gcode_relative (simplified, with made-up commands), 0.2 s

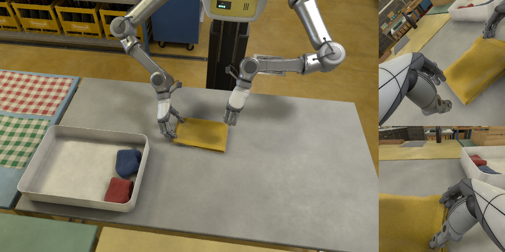R 637 -184 30, 14 56 -82, 97 -26 -1, 78, tips 10 -1 135, 25 94 135, 6 93 135, -12 95 131. L 597 46 111, 0 0 -100, -96 27 0, 44, tips 14 -21 134, 24 -81 135, 6 -81 135, -11 -81 131. Base. Camera 1423 -20 1065, -61 -9 -79, -15 99 1

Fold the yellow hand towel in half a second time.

T1 G91 G1 X0.0 Y0.0 Z0.0 A0.0 B0.0 C0.0 S84.8
T2 G91 G1 X0.0 Y0.0 Z0.0 A0.0 B0.0 C0.0 S44.5
